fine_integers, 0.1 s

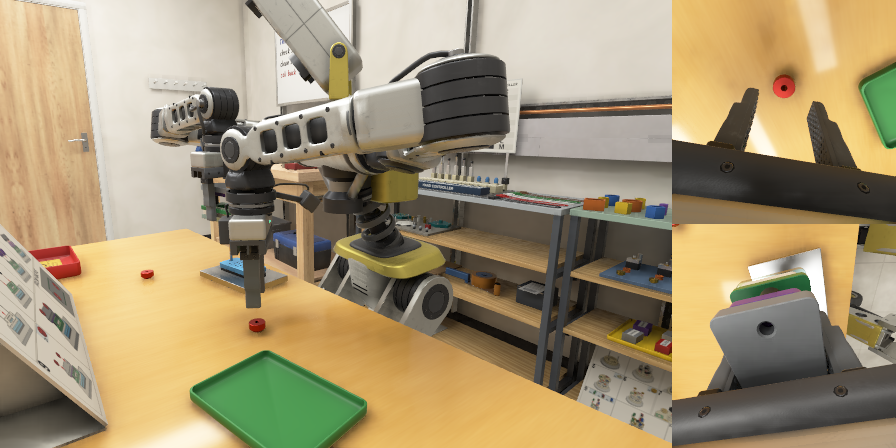R 292 -39 137, 0 0 -100, -96 -29 0, 53. L 330 214 62, 0 0 -100, 47 88 0, 47. Base. Camera 530 752 290, -52 -82 -22, -84 54 0
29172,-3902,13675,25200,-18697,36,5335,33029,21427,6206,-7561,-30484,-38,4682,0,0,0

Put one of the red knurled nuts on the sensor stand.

27584,-1408,13691,25217,-18693,-70,4334,33037,21399,6231,-7560,-30488,-27,4682,8,-2,-1
